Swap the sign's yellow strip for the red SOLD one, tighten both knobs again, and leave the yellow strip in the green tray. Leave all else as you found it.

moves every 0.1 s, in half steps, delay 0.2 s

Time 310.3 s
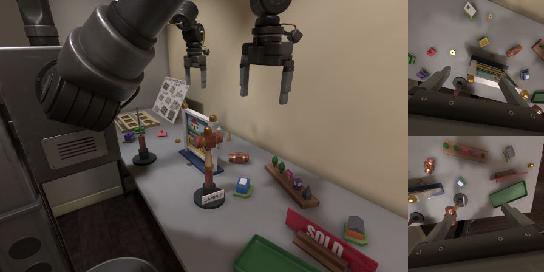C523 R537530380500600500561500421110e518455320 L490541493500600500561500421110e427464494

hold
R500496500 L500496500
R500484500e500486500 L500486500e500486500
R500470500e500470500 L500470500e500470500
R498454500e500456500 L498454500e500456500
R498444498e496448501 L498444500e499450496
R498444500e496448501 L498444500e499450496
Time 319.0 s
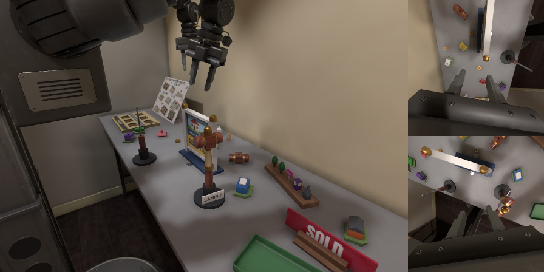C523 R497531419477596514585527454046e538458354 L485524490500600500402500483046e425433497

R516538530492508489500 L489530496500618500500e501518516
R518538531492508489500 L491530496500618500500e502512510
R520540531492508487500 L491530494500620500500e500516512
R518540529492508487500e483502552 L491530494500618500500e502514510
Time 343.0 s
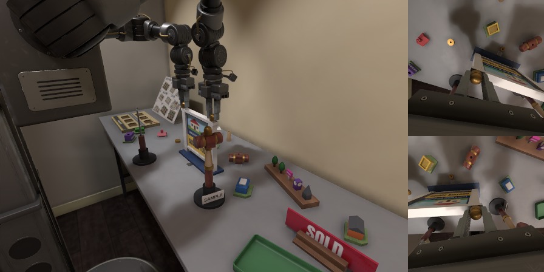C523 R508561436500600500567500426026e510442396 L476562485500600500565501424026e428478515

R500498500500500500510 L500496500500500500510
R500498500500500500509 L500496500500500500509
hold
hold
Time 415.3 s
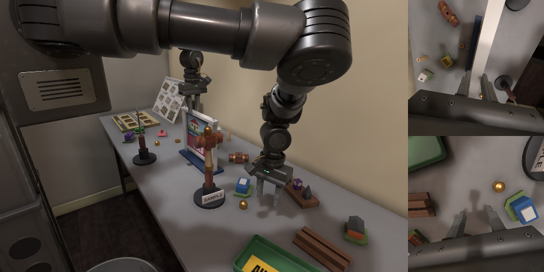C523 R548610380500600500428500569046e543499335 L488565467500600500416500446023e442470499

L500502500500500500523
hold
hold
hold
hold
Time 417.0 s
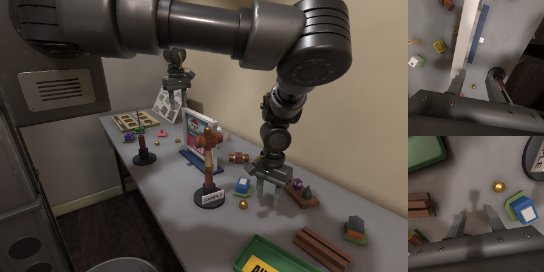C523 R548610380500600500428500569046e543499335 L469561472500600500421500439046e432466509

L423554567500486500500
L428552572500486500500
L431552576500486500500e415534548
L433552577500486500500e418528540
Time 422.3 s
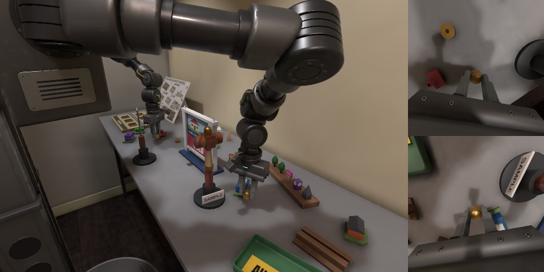C523 R534607386500600500415500553026e543498339 L434605507500600500454500411026e393498532

R522396541500406500500 L546396475498450502500
R509394549500404500500 L563402468498450500500
R497398551498406500500 L570412463500450500500
R486402557498406500500 L578420459500450500500e573444468
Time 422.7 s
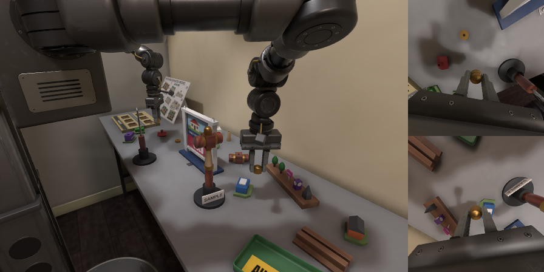C523 R541587392500600501400500494026e544484340 L440583504501600500485500401026e395485532

R475406562500406500500 L582424458500450500500e580430459
R462414568500406500500 L584424458498448500500e577430453
R452424570500406500500 L582424458500450500500e569442453
R440434574500404500500 L581424456500450500500e566442447
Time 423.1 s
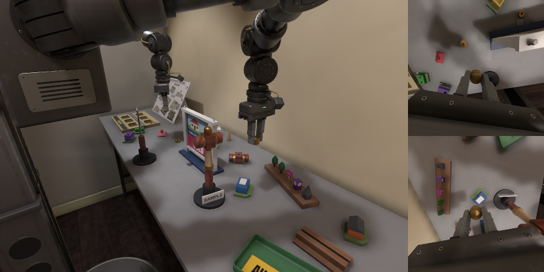C523 R539567403500600500424500435026e541469349 L455567496500600500519500402026e408473527

R433444577500406500500 L578430459500452500500e563442444
R430458572500412500500 L561466468500458500500e550480460
R429468568500416500500 L548506475500464498500e539570491
R425478569498416500500 L524536487500476498500e524618510
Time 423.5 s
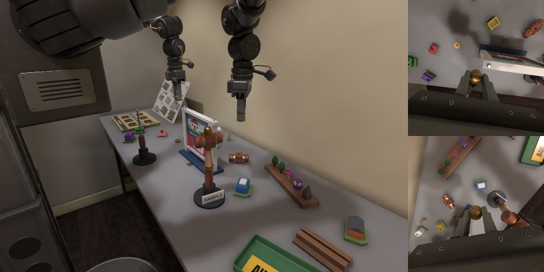C523 R527553419501600500485500401026e534456366 L472551487500600500554500416026e424460514

R418484576498412500500 L508542499e508592513
R430500564500422500500e449470575 L499532504500498500500e503536504
R452520537500440502500e431440568
R478536514500456502500e403414571
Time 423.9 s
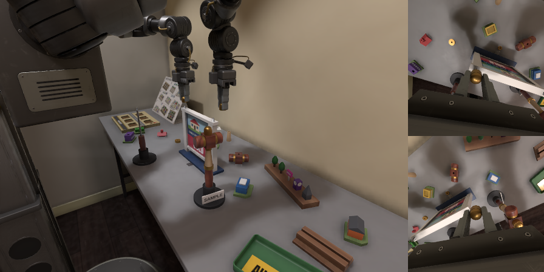C523 R514549430501600500535499406026e528452377 L477556485500600500565500424026e427476516

R492538503502468500500e399424570
R498536500502484500500e439470546 L500500500
R500530502e480502524
R502518500e501510508
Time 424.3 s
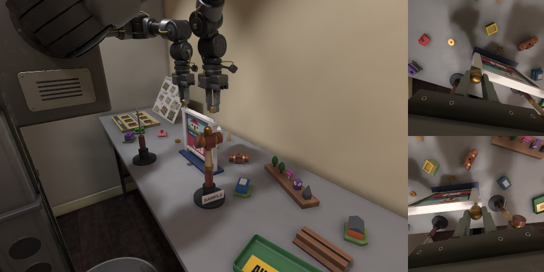C523 R507555436500600500565499424026e512439392 L477558484500600500565500424026e427476516

hold
hold
hold
hold
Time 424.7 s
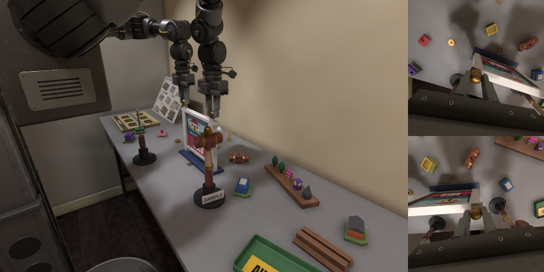C523 R508559436500600500567500425026e509440395 L477558485500600500565500424026e427476516

R500500502
R502502502 L500502500
R502508500 L500508500
R502512500 L498512500
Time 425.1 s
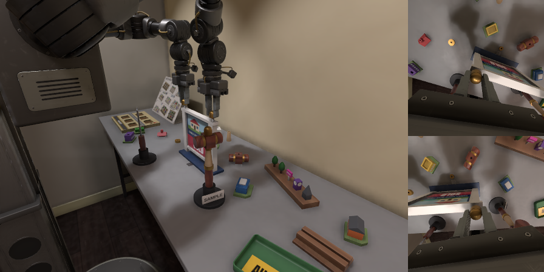C523 R507559436500600500567500425026e509440395 L477558485500600500565500424026e427476516

R500514500 L498516500e500500500
R500512502 L498514500
L500508500
hold
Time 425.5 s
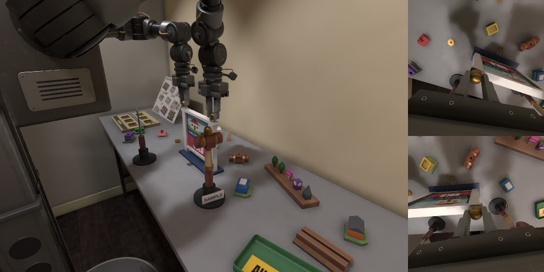C523 R508561436500600500567500425026e510441396 L476560485500600500565500424026e427477516

hold
R500504502500548500500e539530481 L500504500500548500500e502458489
R498504502500598500500e576568460 L500504502500598500500e505440485
R500504502502632500500e578578457 L500504502500632500500
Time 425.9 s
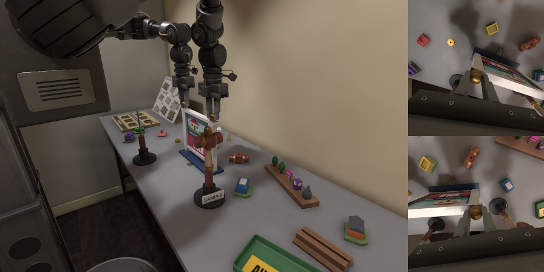C523 R508561436500600500567500425026e510442396 L477561485500600500565500424026e427477516

R500504502502636500500 L500504502500636500500
R500504502500634500500 L498504502500634500500e506476489
R500504502502632500500 L498504502500632500500
R500504502502636500500 L498504502500636500500
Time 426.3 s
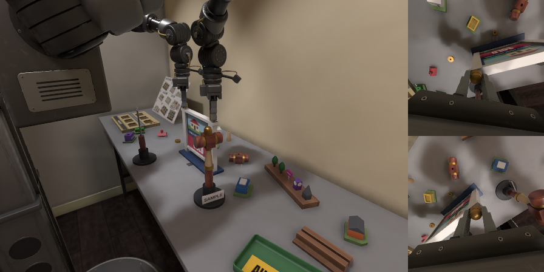C523 R508561436500600500498500400026e521453390 L477561485500600500496500400026e428468513

R500504500502636500500 L500504502500634500500
R500504500502636500500 L500504502500636500500
R500504500500634500500e513522492 L500504502500636500500
R500504500500634500500 L498504502500636500500
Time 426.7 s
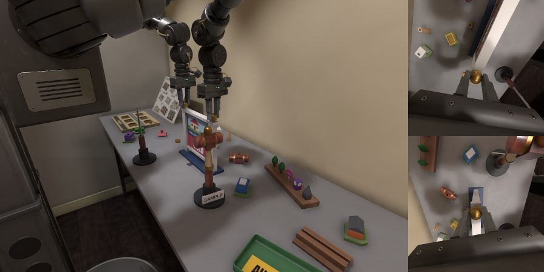C523 R508561436500600500415500448026e526460387 L477561485500600500414500449026e429463511

R500504500500636500500 L498504502500636500500
R500504500500634500500e511524494 L500504502500632500500e506478487
R500504500500636500500e506514497 L500504502500636500500
R500504500500636500500 L500504502500636500500e505492493
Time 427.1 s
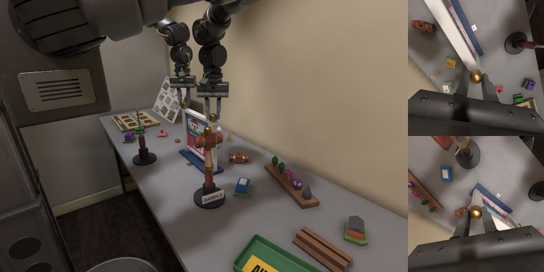C523 R508561436500600500403500522026e527463386 L476561485500600500403500525026e429460510

R500504500500634500500 L500504502500634500500
R498504500500634500500 L500504502500634500500e500498500
R498504500500634500500e506520499 L500504502500634500500e500502500
R498504500500634500500e500504502 L500504500500634500500e498506502
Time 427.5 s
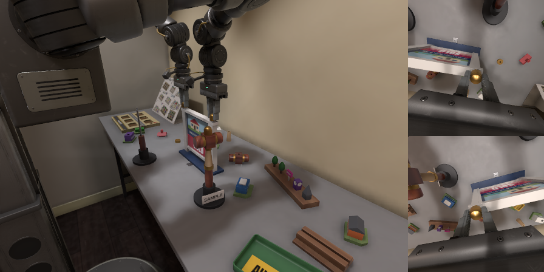C523 R508561436500600500468500595026e529467385 L476561485500600500470500595026e430457508

R498504500500636500500 L500504500500636500500
R498504502500634500500e498498502 L500504500500634500500e500504502
R498504502500636500500e497498505 L500504500500636500500
R498504502500636500500 L500504500500636500500e499512506
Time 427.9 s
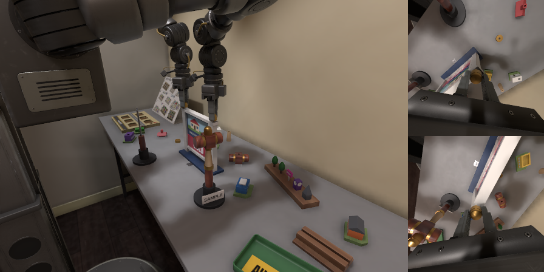C523 R508561436500600500544500590026e530468384 L476561485500600500546500589026e430457508

R498504502500634500500e500500500 L500504500500634500500
R500504502500634500500 L500504500500634500500
R500504502500628500500e502510500 L500504500500628500500
R500504502500600500500 L498504500500600500500
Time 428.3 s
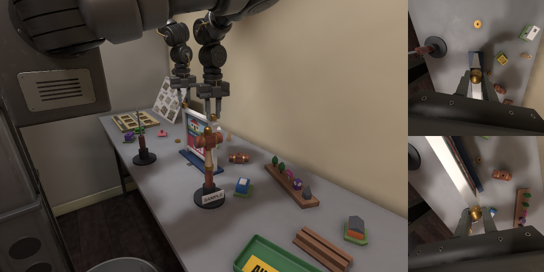C523 R508561436500600500600500510026e529468385 L476561485500600500600500508026e430456507

R500504502500570500500 L498504500500572500500
R500504502500552500500 L498504500500552500500
R500504502500548500500 L498504500500548500500e507482484
R500504502500548500500e506522497 L500506498500546500500e519460460
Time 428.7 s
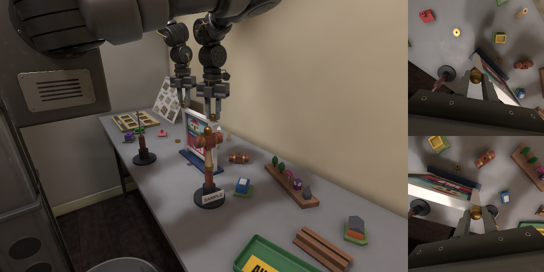C523 R508561436500600500589500454026e530470385 L476561485500600500587500452026e431454506

R500504502500542500500e508532497 L500506500500542500500e530436429
R500504502500526500500 L498504500500526500500e525450438
hold
hold
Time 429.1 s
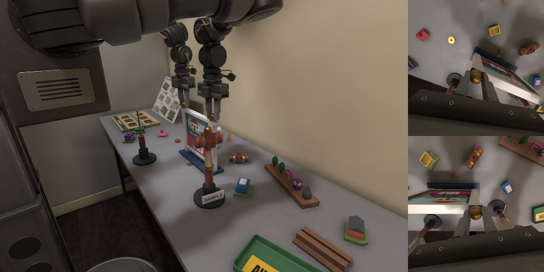C523 R508561436500600500569500427026e531474384 L477561485500600500567500426026e435444496

hold
R500504502500500500510 L498504500500502500510
R500504502500500500509 L498504500500502500509
hold
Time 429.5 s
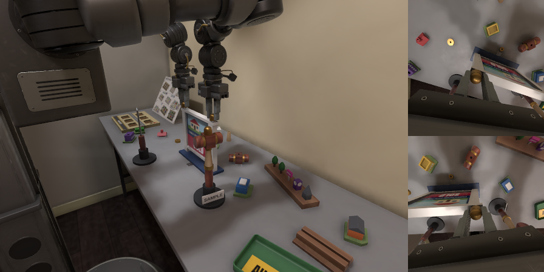C523 R508561436500600500567500426026e531475384 L477561485500600500566500425026e435443495

hold
R500500498500486500500 L500500498500484500500e498510511
R500500498500442500500e496480501 L502500498500440500500e482542548
R500500498500396500500 L502500500500396500500e471574576
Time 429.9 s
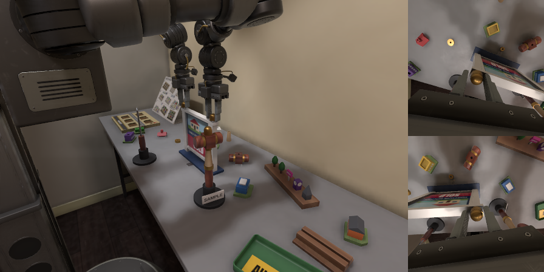C523 R508562437500600500568500426035e531475384 L476562485500600500565500424035e435444495

R500498502500370500500 L499500504500372500500e472574570
R499500504500368500500 L497500505500368500500
R498500500500368500500 L500500500500368500500
R499500496500366500500e492476503 L501500496500366500500
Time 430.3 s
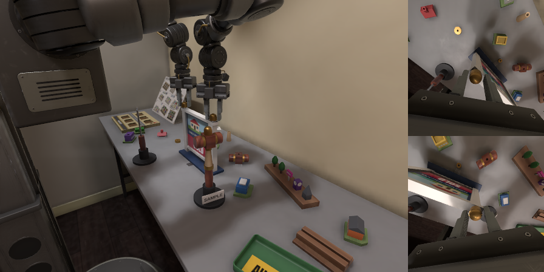C523 R508562436500600500597500475035e530471384 L476561485500600500596500472035e431454506

R501498496500366500500 L501500496500366500500
R502498500500368500500 L500500498500368500500
R498500502500368500500e491476506 L498500500500368500500e496520511
R498500502500366500500 L500500502500368500500
